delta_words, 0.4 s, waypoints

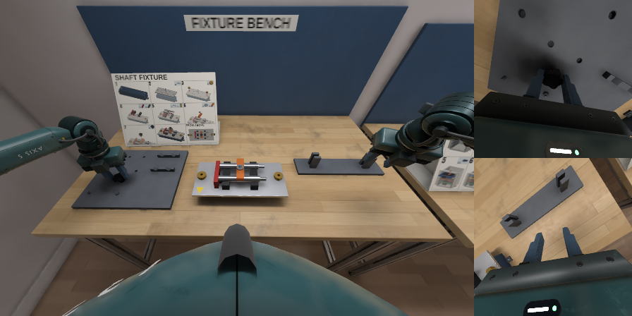R 398 340 321, 17 91 37, 92 -1 -40, 38. L -420 470 363, 0 100 0, 97 0 25, 35. Base. Head 0 46. Camera 493, 0 72 70, 100 0 0

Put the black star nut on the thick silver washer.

R right 0 L right 3 up 17 near 1 tipaway 0 close 34 E500500
